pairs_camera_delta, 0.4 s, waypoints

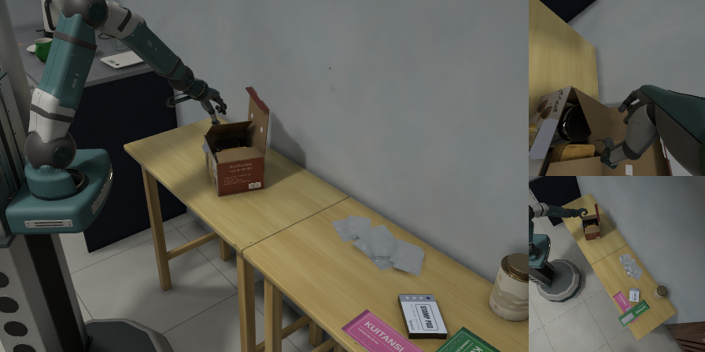R -140 -187 1638, 44 78 45, 22 -58 79, 37, tips 15 11 112, 15 83 113, 6 44 74. Base. Camera 923, -1 -85 -53

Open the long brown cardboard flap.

position x=-18 y=-54 z=+23 rotation rx=+0.3 ry=-3.6 rz=-2.3 grip=-2 thumb thumb_x=+1 thumb_y=+1 thumb_z=+0 index index_x=+0 index_y=+0 index_z=+0 middle middle_x=+0 middle_y=-1 middle_z=+0 | base forward=+0 left=+0 turn_left=+0.0
